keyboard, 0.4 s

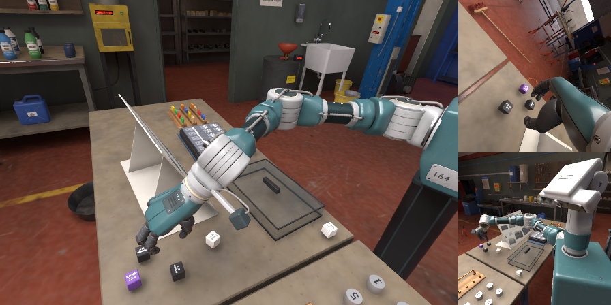R -105 434 342, -13 96 24, -86 1 -50, 46, tips 15 16 124, 24 77 125, 6 77 125, -10 40 66, -21 39 60. Base. Camera 545, 3 53 85, 100 -5 0

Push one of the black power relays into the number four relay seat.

> a66 f34 w21 i2 e2 j1 x1
